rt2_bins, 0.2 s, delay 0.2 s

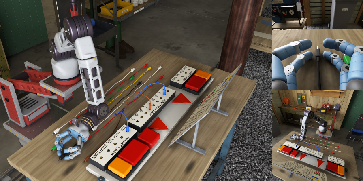R 745 -462 878, 2 -97 -26, -100 -2 0, 19, tips 18 -18 131, 18 18 131, -18 19 146, -18 -19 146. Base. Camera 1449 -960 1807, -45 67 -60, 83 56 1

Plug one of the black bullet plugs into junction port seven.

0 128 128 128 128 128 128 216 128 128 128 128 128 128 128 116 125 128 140 125 128 128 128
